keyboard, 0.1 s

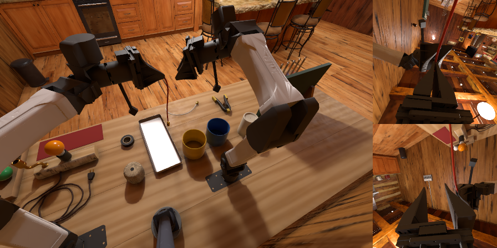R -24 300 481, -93 36 11, -10 5 -99, 45. L -80 274 425, 88 4 47, -47 4 88, 3. Camera 641, 0 77 64, 100 0 0

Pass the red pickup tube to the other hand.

R> d6 f5 w11 k1 e4 l1 L> d9 f3 s4 k2 q1 x3
